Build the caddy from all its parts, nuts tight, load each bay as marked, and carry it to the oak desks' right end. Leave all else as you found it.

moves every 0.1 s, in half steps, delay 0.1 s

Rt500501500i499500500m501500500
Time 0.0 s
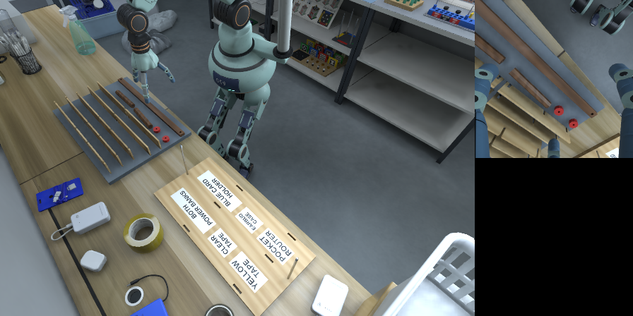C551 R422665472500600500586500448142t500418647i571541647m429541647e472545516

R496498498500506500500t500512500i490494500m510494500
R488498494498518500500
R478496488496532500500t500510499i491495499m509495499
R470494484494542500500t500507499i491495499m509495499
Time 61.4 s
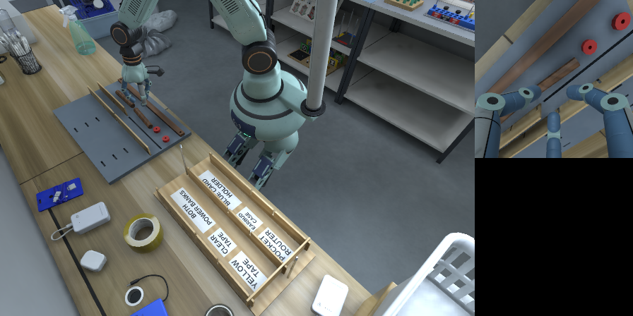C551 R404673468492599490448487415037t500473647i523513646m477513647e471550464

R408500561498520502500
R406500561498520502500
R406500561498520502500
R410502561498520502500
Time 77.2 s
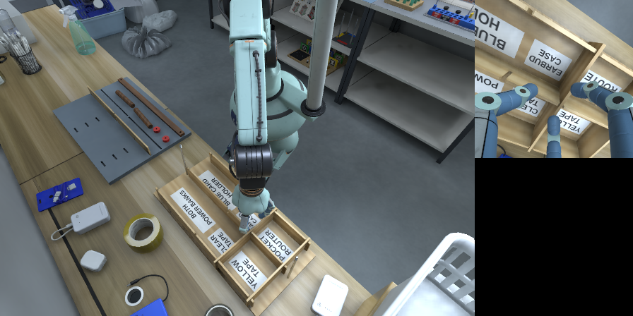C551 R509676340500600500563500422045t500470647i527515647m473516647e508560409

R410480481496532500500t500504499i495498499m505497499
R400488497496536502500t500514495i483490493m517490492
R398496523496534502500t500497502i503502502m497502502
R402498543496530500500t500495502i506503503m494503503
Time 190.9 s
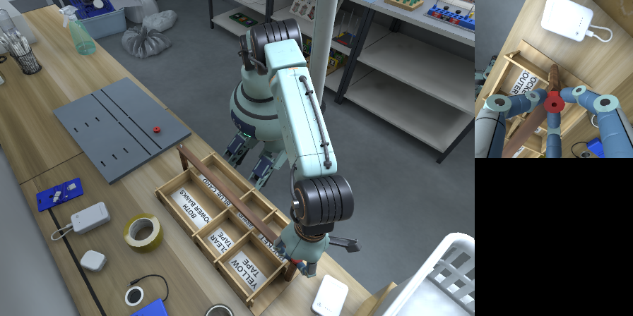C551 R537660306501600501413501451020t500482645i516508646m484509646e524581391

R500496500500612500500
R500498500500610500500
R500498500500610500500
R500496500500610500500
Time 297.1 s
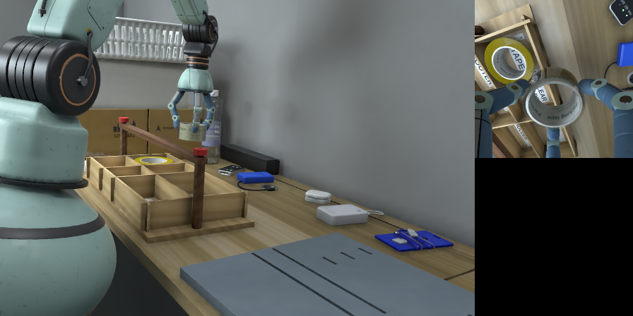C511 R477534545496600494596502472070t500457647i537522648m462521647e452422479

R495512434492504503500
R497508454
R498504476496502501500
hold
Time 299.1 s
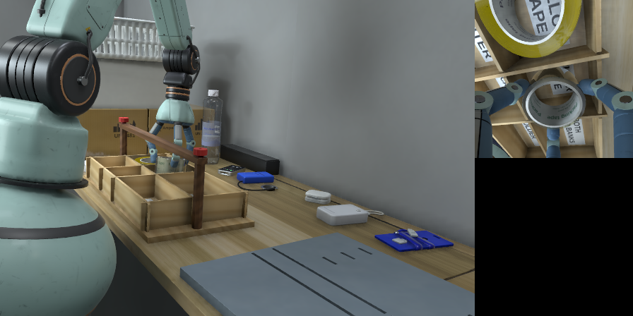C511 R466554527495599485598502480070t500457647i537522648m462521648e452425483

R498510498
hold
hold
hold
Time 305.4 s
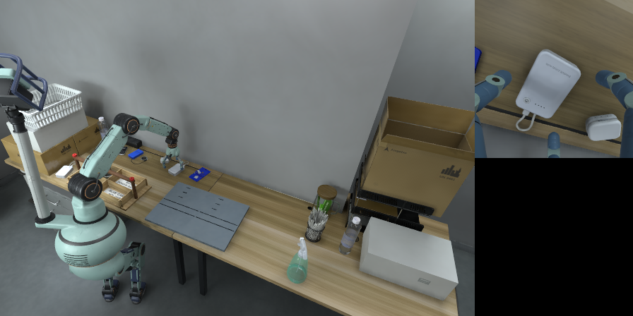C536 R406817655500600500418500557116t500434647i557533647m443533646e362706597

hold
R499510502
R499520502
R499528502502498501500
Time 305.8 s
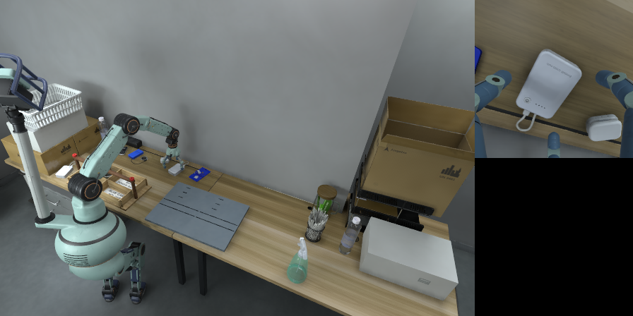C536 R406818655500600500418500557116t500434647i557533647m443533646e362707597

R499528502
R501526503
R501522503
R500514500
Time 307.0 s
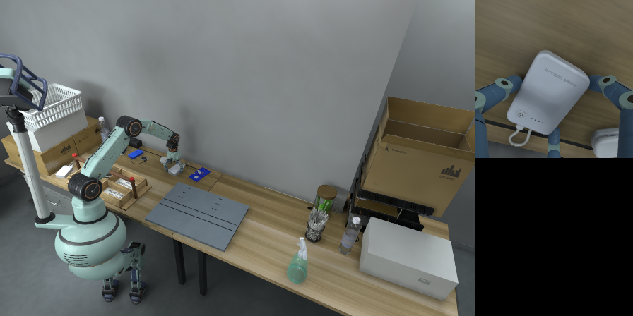C536 R406825655499600501417499556088t500448647i545526647m455526647e364710599

Rt500515497i489493498m511494500
Rt500518495i486491497m514491499
Rt500521495i484488497m517488498
Rt500521496i483485497m517486497
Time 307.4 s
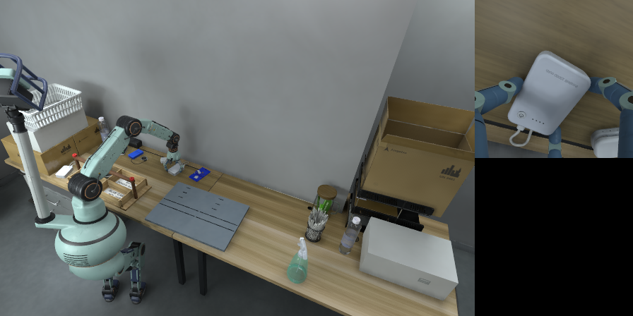C536 R406825655499600501417499556085t500451645i543527646m457527647e364710599

Rt500522498i484483497m517484497
hold
hold
hold
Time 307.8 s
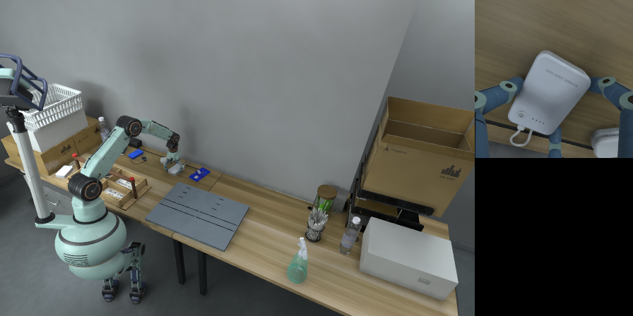C536 R406825655500600501417499556085t500451646i544527646m457527647e363710599

R500484500
R500466500
R494454498500504500500
R487450494500508500500
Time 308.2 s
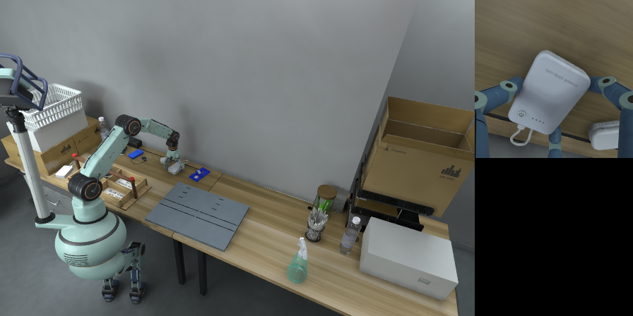C536 R405818655500600501418499558085t500451647i544526646m457527647e362707597

R472448488497518501500
R454446480493530501500
R438442473491542500500
R427438468489550500500
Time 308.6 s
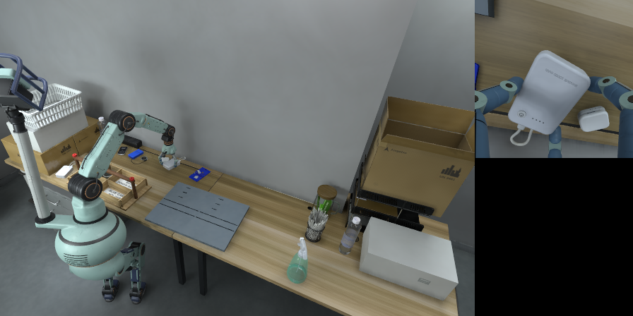C536 R396808651499600497432501573085t500451647i544526646m457527647e355697593

R420436463489554500500
R417438464489556500500
R414446463488552502500
R410460461490548502500
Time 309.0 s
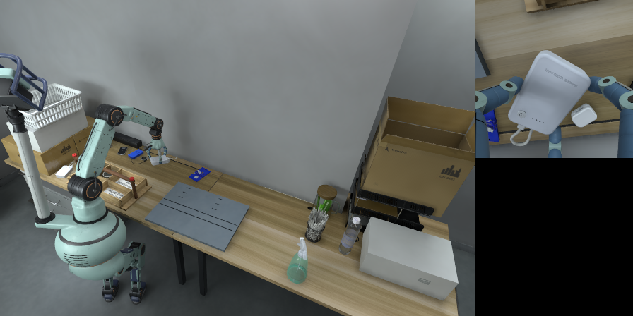C536 R378795643497600491466508594085t500451647i544526646m457527647e344685585

R406478459491546500500
R401492457491548500500
R401502457490554502500
R406508459490558502500
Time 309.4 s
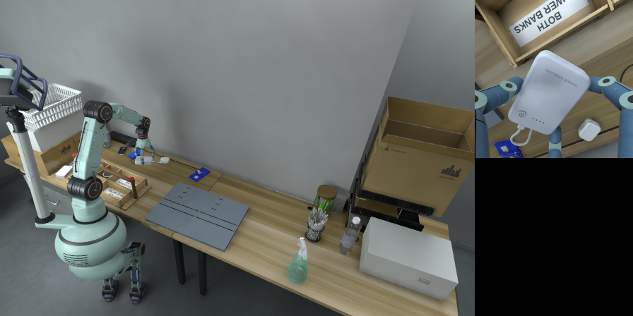C536 R355792633492599486507514599085t500451647i544526646m457527647e336678577

R419510465490556502500
R436508472490550502500
R452508479492540503500
R469506486495530502500
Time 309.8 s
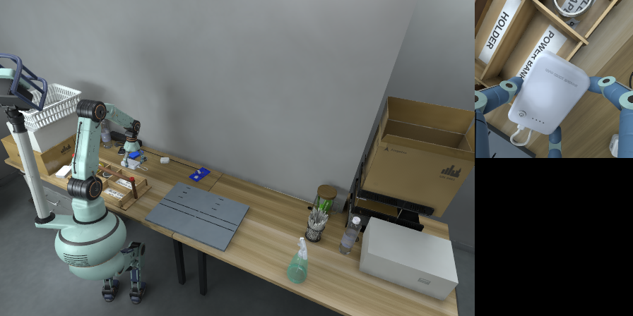C536 R342794627486598484540520590085t500451647i544526646m457527647e332675574

R483502493497516501500
hold
R500498500499500502500
hold
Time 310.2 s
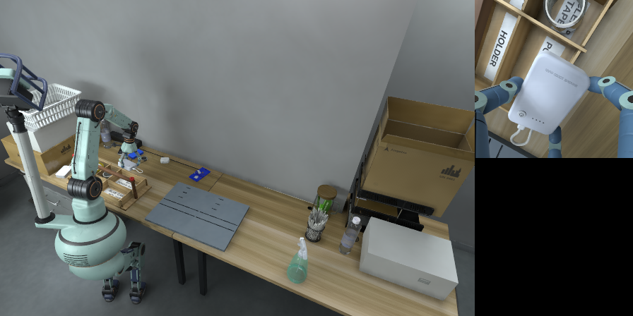C536 R341794627485598484544521588085t500451647i544526646m457527647e331675574

R500500500
R499502497
R495510487500500504500
R491518476499500508500
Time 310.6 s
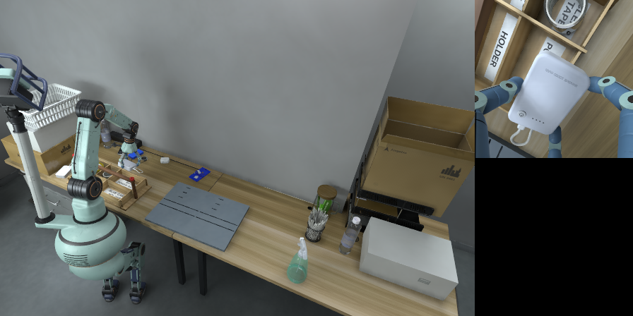C536 R340796625483597484543522587085t500451647i544526646m457527647e331675574

R489524471499500508500
R487526470499500506500
R485526469
R486528472
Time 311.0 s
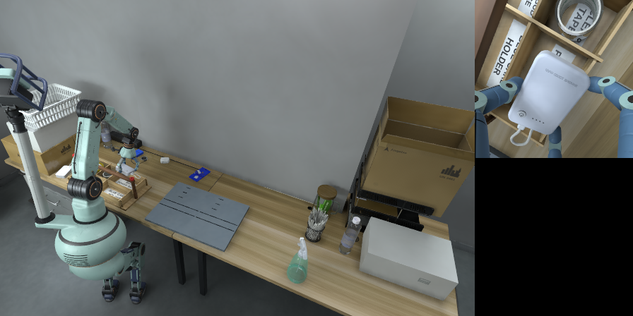C536 R337801619479596483542524587085t500451647i544526646m457527647e332675574

R491530481
R494530489
R496530494
R498530495
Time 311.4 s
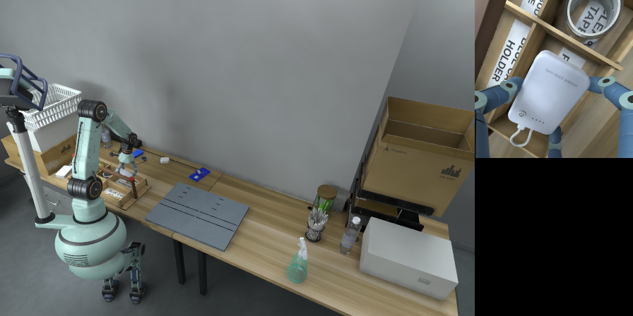C536 R336808616479596483542524587085t500451647i544526646m457527647e332677577

R498530495
R498530495
R497526497
R499520497
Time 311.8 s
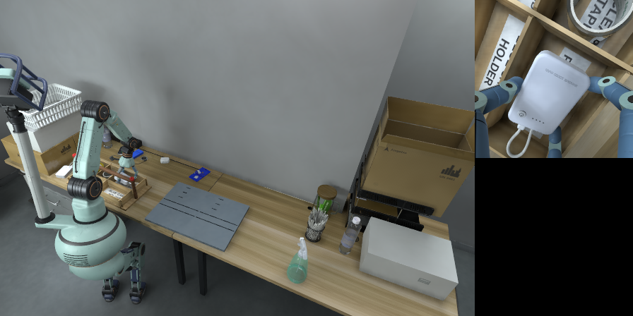C536 R335815615479596483542524587085t500451647i544526646m457527647e333680581

R499518497
R499516497
R499510497
hold
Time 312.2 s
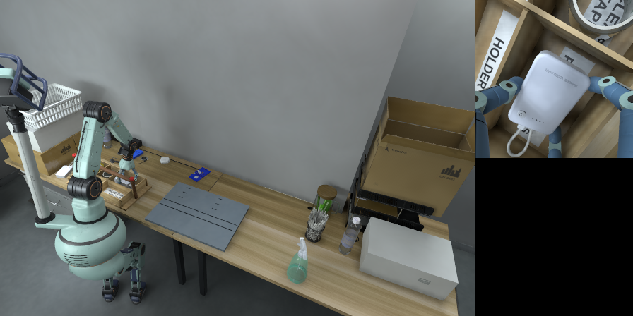C536 R335818614479596483542524587085t500451647i544526646m457527647e334682584

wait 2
Rt500501500i498498500m501498500
Rt500501500i500500501m500500501
Rt500498500i502501500m498501500
Rt500497500i503502500m497502500
Rt500496500i504501500m496501500
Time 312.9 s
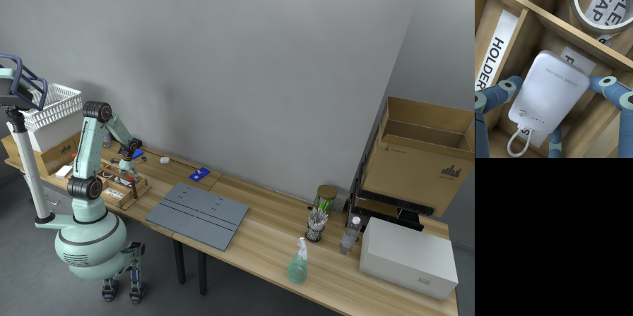C536 R335818614479596483542524587089t500448647i546528647m456528647e334682584

Rt500496500i502501500m497501500
Ri501500500m498499500
hold
hold
hold
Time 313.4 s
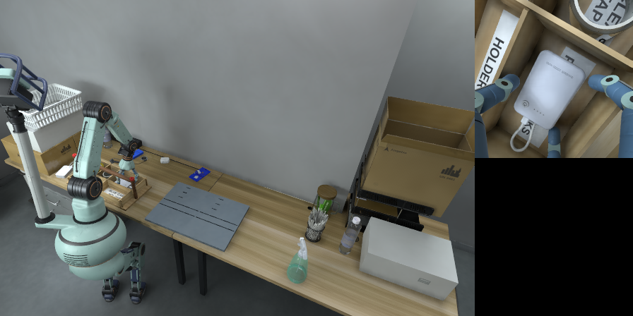C536 R335818614479596483542524587096t500444647i548529647m452528647e334682584

R501486503i500499500
R502472505
R504462506502502501500
R504460506
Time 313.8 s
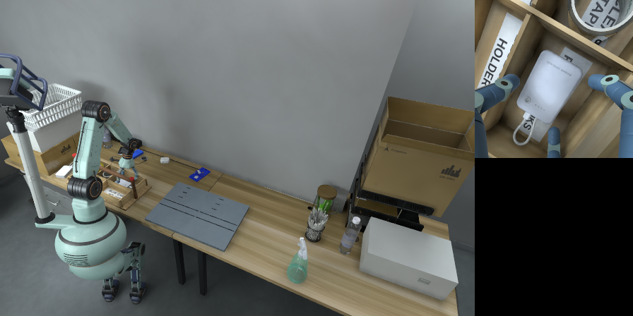C536 R336813615479596484543524587096t500444647i548528647m452528647e333679580

R502460505
R503460508
R507460514
R512460523
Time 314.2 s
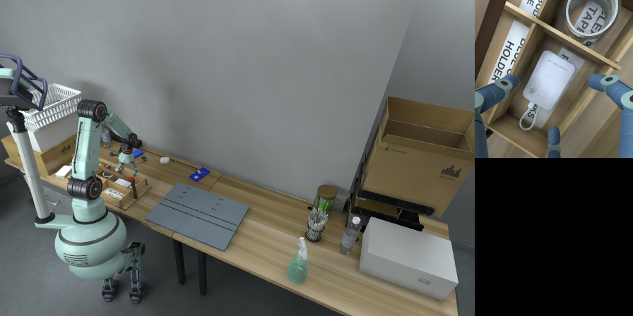C536 R337804617479596484543524587096t500444647i548528647m452528647e332676575

R515458535
R519458541
R519464537
R514474528
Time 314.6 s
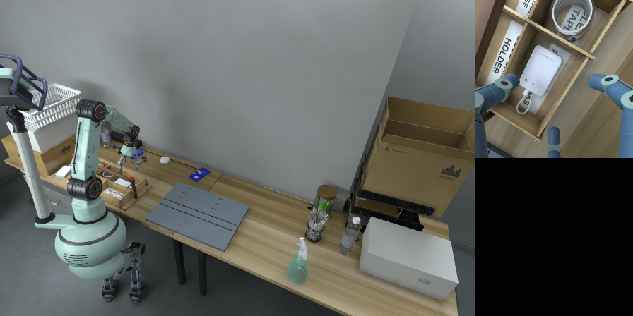C536 R341795625479596484543524587096t500444647i548528647m452528647e332675574

R507486514
hold
hold
R500500500
R503500503500502500500t500505500i495497500m504497500
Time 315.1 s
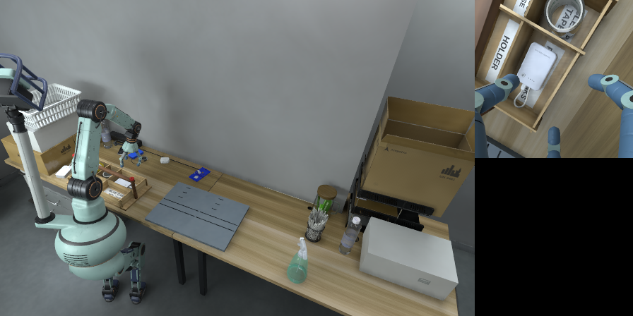C536 R341794627479596484543524587096t500444647i548528647m452528647e333675574

R512498514502510496500t500512500i490494500m509494500
R523494527501522494500
R537490545501532492500t500503499i495497499m505497499
R548490560500540489500t500514497i480489495m519489495
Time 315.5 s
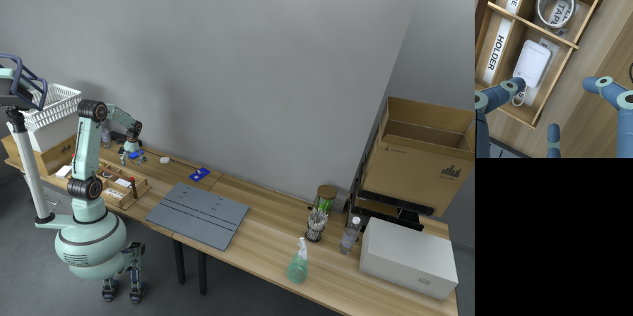C536 R345793631480597487553522582076t500455647i540523647m460523647e334677576

R560492574501544487500t500506499i493496499m507496498
R566496583503542488500t500516497i482490495m518490495
R568502584503538488500t500494501i509505502m492505502
R568510584503534488500
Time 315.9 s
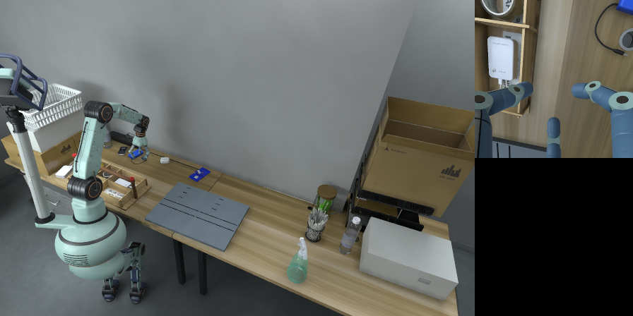C536 R360791650486599494579515559046t500466645i526515644m474515644e339684585

R562536577502536490500t500490502
R556562568503538488500
R553574564503540488500
R549574563503538488500
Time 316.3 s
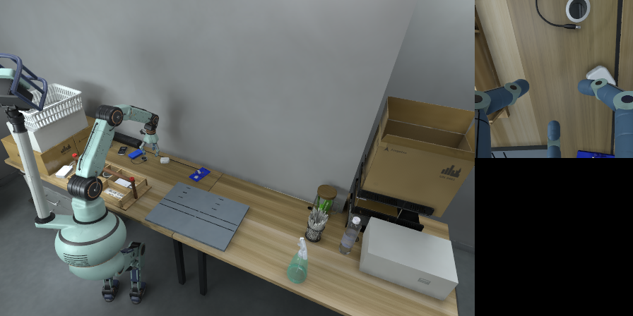C536 R371801663492600497592509538070t500456646i537522646m463522646e346697597

R546568559503534488500
R541560552504532491500
R531546540503524493500
R521534527502518494500
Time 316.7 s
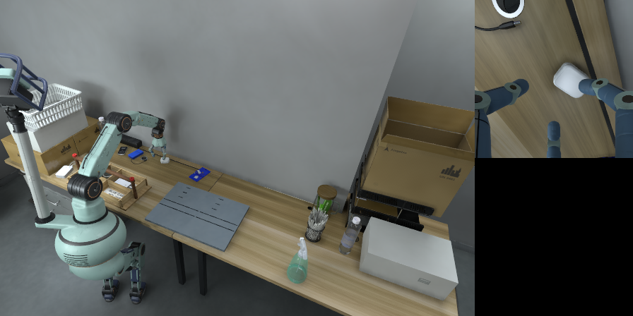C536 R381814675498600499599502514071t500456646i538522646m462522646e351712606

R512518514
R505506504501502498500
R500500500501500498500
hold
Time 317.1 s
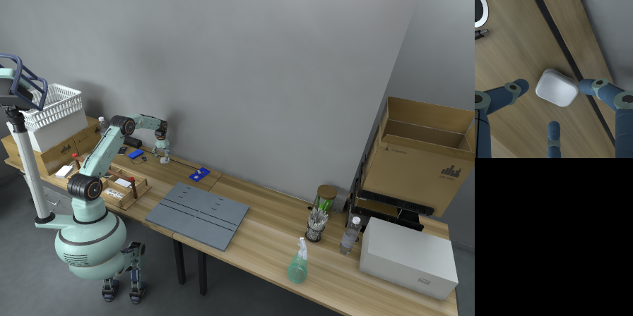C536 R383817678500600500600500508071t500456646i538522646m462522646e351714607

hold
R499512502
R501524503
R500530504
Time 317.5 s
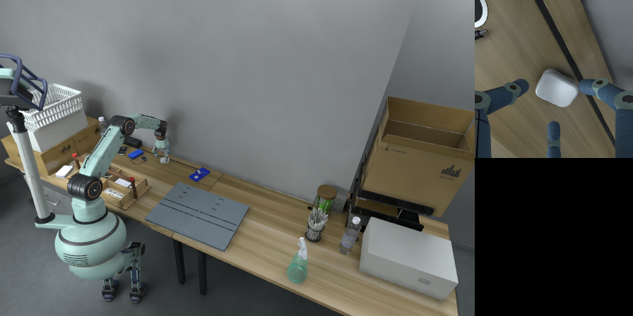C536 R383819678500600500600500508071t500456646i538522646m462522646e352716608

R498530504
R498528504
R499526502
R499516502
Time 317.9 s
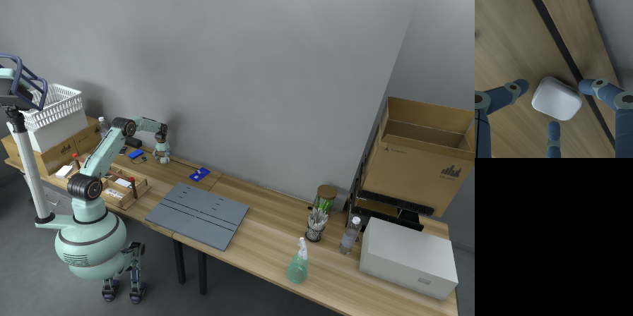C536 R383825679500600500600500508071t500456646i538522646m462522646e352720610

hold
hold
hold
Rt500514500i489493500m511493500
hold
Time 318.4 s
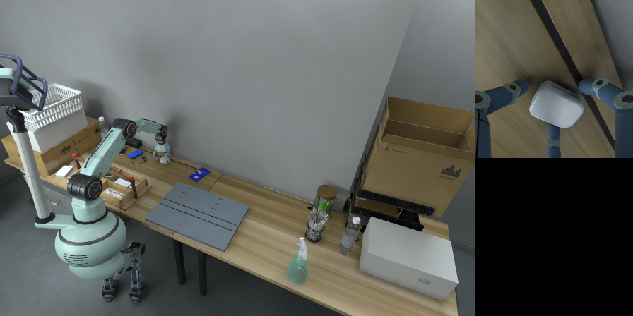C536 R382827679500600500600500508067t500459647i536521646m464521647e352720610

Rt500511500
Ri495498500m505497500
Rt500504499i492497499m507497499
Rt500506499i489496499m510496499
Rt500507499i487495498m513495498
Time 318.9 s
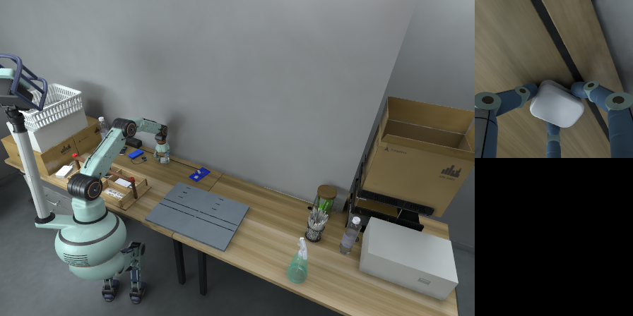C536 R382827679500600500600500508048t500469647i528516648m472516648e352720610

Rt500508498i485494496m515494496
Ri483493494m517493494
Rt500509497i482492493m518494493
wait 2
R500482500t500500499i496499498m504499498
R500464500500498500500i495498497m505498498
R497454497t500501499i493497496m508497497
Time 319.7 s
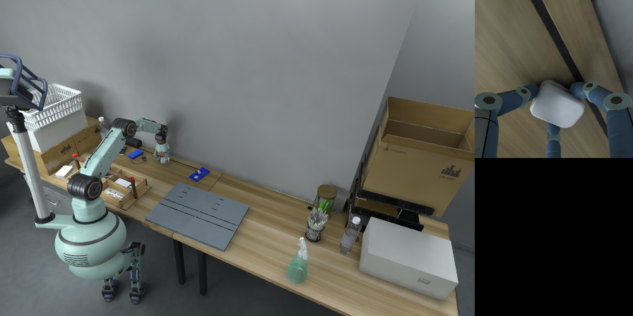C536 R382824679500600500600500508049t500469647i529516647m471516647e352718609

R491450492500496500500t500503499i490496496m510497497
R480444480499492502500t500505499i487496496m513496496
R468438469497488501500t500506499i485496497m515496496
R455430459497484501500
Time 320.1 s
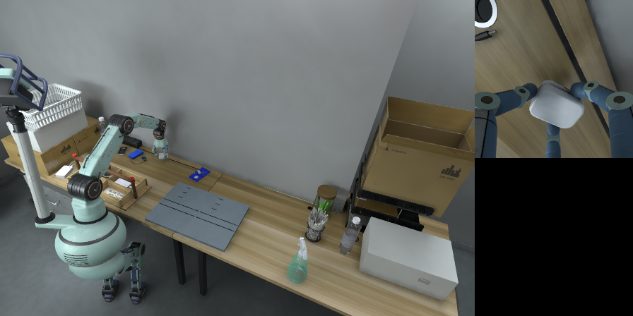C536 R379813676500600500599500513048t500469646i529516646m471516647e348707604

R445422450497480503500
R443418445497478503500
R443420445497476503500t500501500i496498500m504498500
R442420447497476503500i493498499m506498500
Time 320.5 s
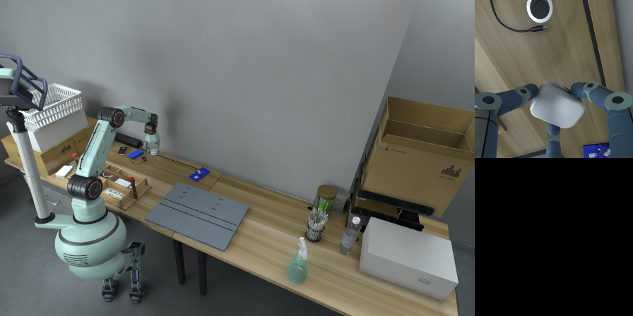C536 R368796665499600499596501528048t500469647i529516647m472516647e340690592

R441420446496478505500t500502500i491497498m508497499
R438424443496478505500t500504499i488496496m511496497
R435432439497478503500t500505498i486495495m513495495
R428450434497480503500t500506498i484494494m515495494
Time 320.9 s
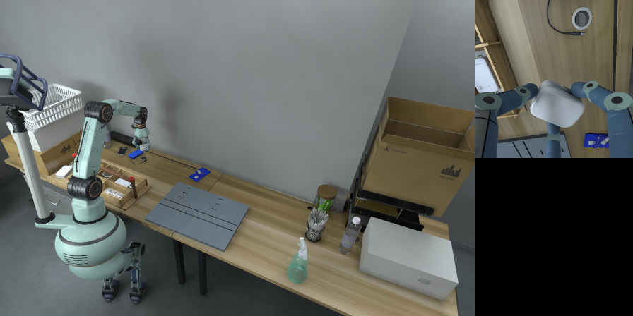C536 R353778651497600496589504545048t500469647i528516647m471516648e333677578

R422470429497482503500
R417484425497482503500
R415494424498484504500t500501500i497499500m504499500
R417500425498482504500t500502500i495499499m506499499
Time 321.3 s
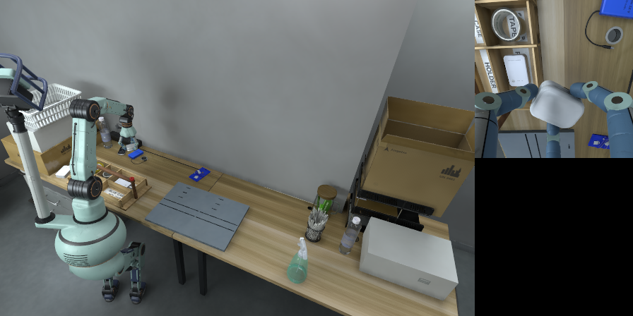C536 R338774637497600495583506555048t500469647i528516647m471515647e326669562

R418500423497480503500i493498499m509499499
R416500422497480503500t500504499i490497497m512498497
R415500424497480503500t500505498i488496496m514497496
R417502425497478503500t500505498i485496495m516495495
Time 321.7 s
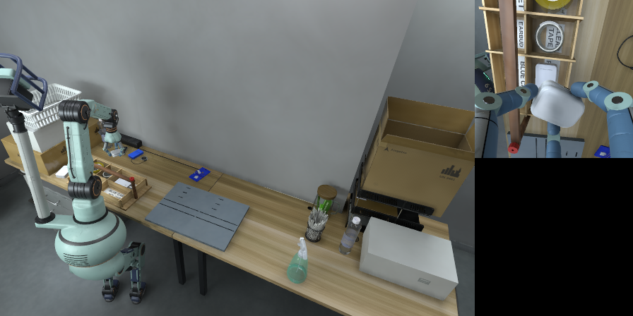C536 R318774618496600493573507568048t500470647i529516647m472517647e323665548

R417504425497480503500
R416512427496478505500
R420524428496476505500t500500501i496499499m502498499
R426544433496476505500i494498498m504497498
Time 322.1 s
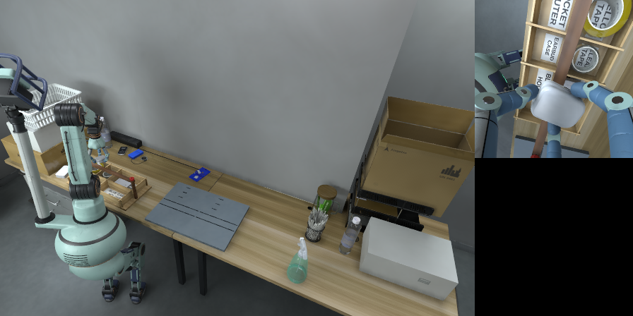C536 R302776604496600491562510578048t500470646i529516647m472517647e325663540

R432560440497478503500i491497498m506496497
R446568455497480503500t500502499i489496497m509495497
R460572467497484503500t500504498i487496497m512496497
R476560481498488504500t500505496i486496496m515496496
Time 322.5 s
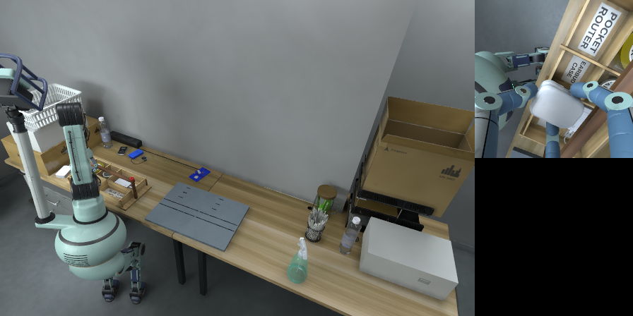C536 R289790592497599488548512587048t500468647i528515647m470514647e322665548

R484544487498492504500
R492524492499496502500
hold
hold
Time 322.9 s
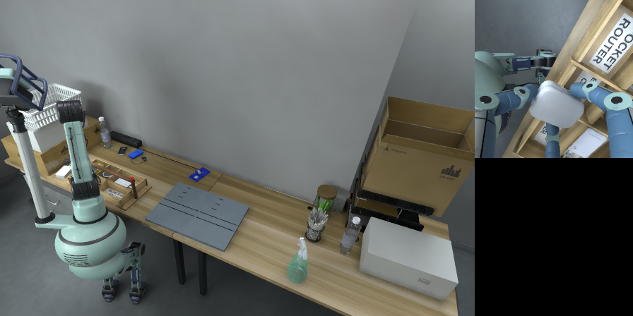C536 R287797590496599487544513589048t500469645i528516647m471515647e319666553

hold
R503508508503498508500
R507518518506498516500
R513524525509498519500
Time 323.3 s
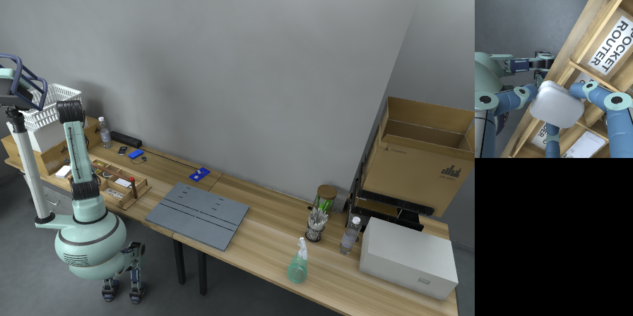C536 R287798592491599489543514589048t500469645i528516647m471515647e319666554

R516526529508498517500
R515528531507500509500
R513528530
R513528525
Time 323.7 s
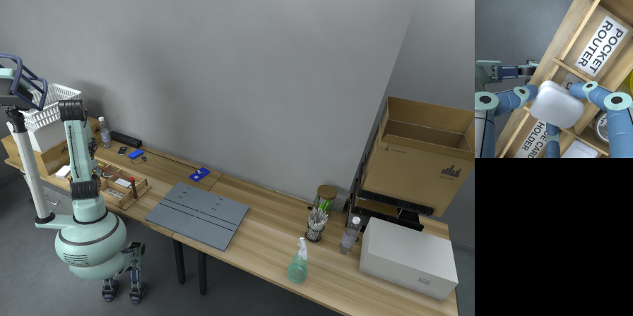C536 R290804598483598493541514590048t500469645i528516647m471515647e319668560

R509528519
R505528509
R503524503
R502514501
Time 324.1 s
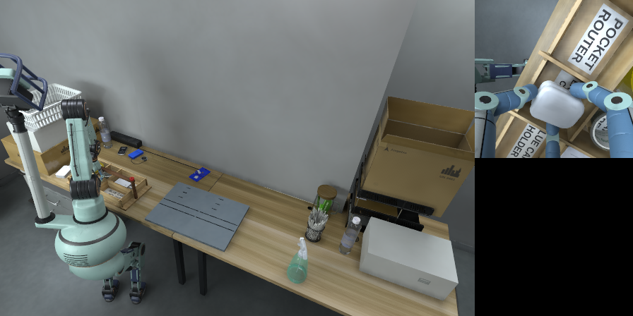C536 R292810601483598493541513590048t500469645i528516647m471515647e317671567

hold
hold
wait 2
Rt500501501i499500500m502500500
Rt500500501m501500500
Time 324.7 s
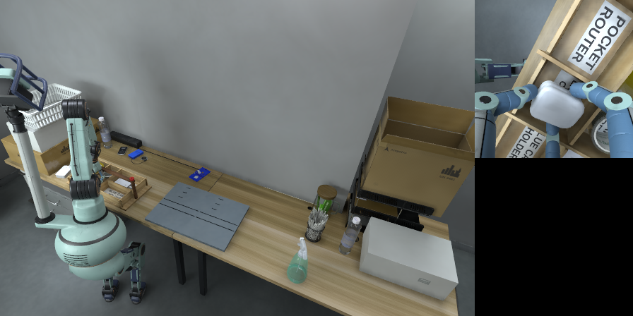C536 R292811601483598493541513590048t500469645i528516647m471515647e317671568

Rt500499500i501500500m499500500
Rt500497499i502501499m498501499
Rt500496499i503502499m497502499
Ri502502500m498502500
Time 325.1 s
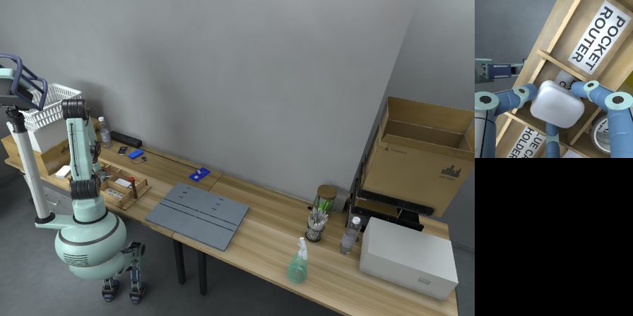C536 R292811601483598493541513590054t500466645i531517647m468516647e317671568

Rt500499500i503502500m498502500
Rt500499501
Rt500498501i501501500m500501500
Rt500498501
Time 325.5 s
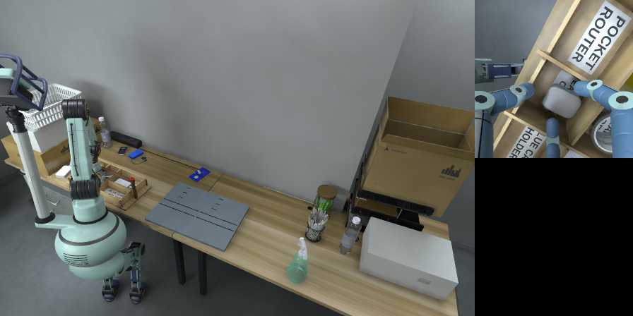C536 R292811601483598493541513590059t500463646i533519647m467519647e317671568

Rm501501500
hold
Rt500499501
R500498500
R498488499
R495474496
R492466483
